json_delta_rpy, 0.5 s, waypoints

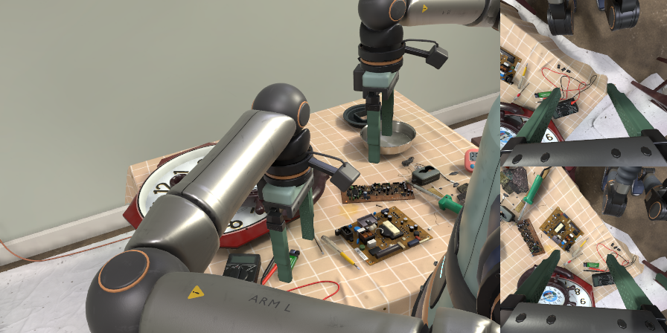R 280 -300 816, 0 0 -100, 0 100 0, 80. L 343 -56 763, 0 0 -100, 0 100 0, 80. Camera 115 408 1247, 44 -72 -53, -89 -44 -14

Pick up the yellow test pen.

{"right": {"position": {"x": 0.1, "y": -0.1, "z": -125.3}}, "left": {"position": {"x": 0.2, "y": 0.0, "z": -125.1}}}
